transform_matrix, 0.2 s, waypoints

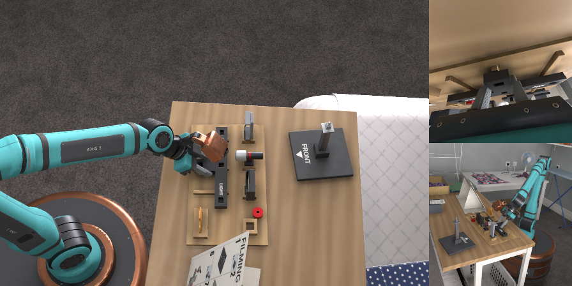R 532 118 27, 62 -7 -78, 12 99 0, 40. Camera 502 -669 1482, 4 51 -86, 99 -11 -2
matrix: -0.774 0.119 0.622 0.532 0.095 0.993 -0.072 0.118 -0.626 0.003 -0.780 0.027; gripper: 0.040

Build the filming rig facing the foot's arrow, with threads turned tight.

matrix: -0.774 0.120 0.622 0.532 0.096 0.993 -0.072 0.119 -0.626 0.004 -0.779 0.040; gripper: 0.030
